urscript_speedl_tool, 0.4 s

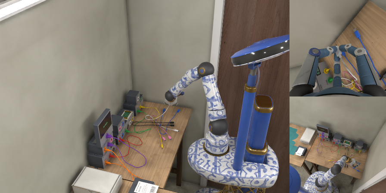R 143 1239 1860, 8 67 74, -12 74 -66, 10, tips 0 -10 144, 12 6 145, -14 5 145. Base. Camera 2189, -2 54 84, 100 4 0

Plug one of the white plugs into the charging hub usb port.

speedl(in_tool([-0.096, -0.011, -0.022, -0.26, -0.69, -0.81]), a=5)
rq_move(255)
set_thumb([0.000, 0.000, 0.000])
set_index([0.000, 0.000, 0.000])
set_middle([0.003, 0.004, 0.000])
set_base([0.000, 0.000, 0.000])
